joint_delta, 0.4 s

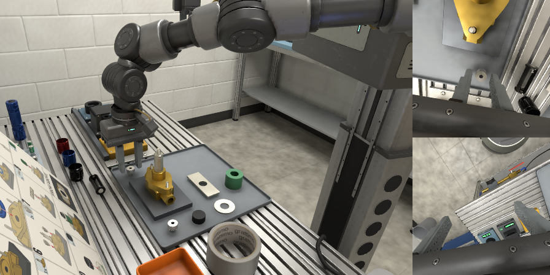R joints -38 139 36 130 -56 19 167, 412 -330 1129, 0 0 -100, 0 100 0, 110. L joints 85 -19 -136 32 -58 33 80, 626 0 895, 0 0 -100, 96 29 0, 31. Torso joints 821. Base. Camera 656 653 1325, -28 -83 -48, -96 29 6

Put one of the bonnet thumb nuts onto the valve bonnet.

L488495487486510506501500 B500500500
